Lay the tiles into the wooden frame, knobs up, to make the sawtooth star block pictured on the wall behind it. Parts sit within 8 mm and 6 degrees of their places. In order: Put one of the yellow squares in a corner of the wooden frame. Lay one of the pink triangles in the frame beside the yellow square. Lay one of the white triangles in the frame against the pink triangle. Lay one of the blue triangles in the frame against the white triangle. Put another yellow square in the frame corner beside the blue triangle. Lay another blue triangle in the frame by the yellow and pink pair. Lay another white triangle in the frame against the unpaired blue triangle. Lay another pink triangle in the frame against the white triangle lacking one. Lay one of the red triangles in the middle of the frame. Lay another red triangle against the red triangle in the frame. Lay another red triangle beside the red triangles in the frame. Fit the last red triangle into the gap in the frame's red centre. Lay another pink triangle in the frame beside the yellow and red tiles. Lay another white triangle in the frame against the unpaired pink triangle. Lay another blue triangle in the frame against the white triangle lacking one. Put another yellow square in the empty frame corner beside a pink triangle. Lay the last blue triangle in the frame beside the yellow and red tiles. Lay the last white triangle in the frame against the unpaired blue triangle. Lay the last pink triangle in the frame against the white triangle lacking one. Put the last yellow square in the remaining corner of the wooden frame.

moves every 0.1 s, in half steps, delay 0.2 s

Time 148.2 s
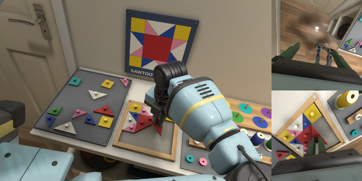C544 R529631346500600500579500438011e555580273 L367586370501600500599499486110e296555348

R500528500
R499520504
R499512508
R499508506
R500506502
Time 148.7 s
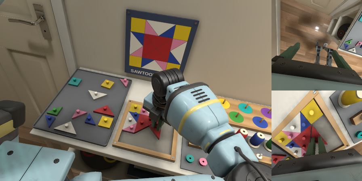C544 R528637347500600500579500438011e555581274 L367586370501600500599499486110e296555348

hold
hold
hold
R500500500
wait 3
R500500500500500500512
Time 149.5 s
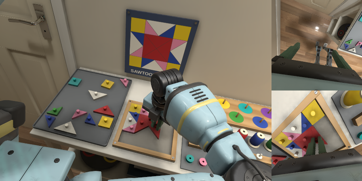C544 R528638347500600500579500438011e555582274 L367586370501600500599499486110e296555348

hold
hold
hold
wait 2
R500484500
R498470502
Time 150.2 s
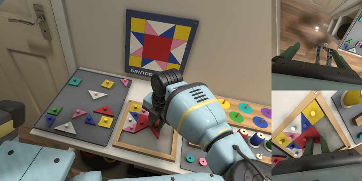C544 R528638347500600500579500438023e555582274 L367586370501600500599499486110e296555348

R485468506500496500500
R467474513500492500500
R439478524500488500500
R413480536500482502500
R400482540500480502500
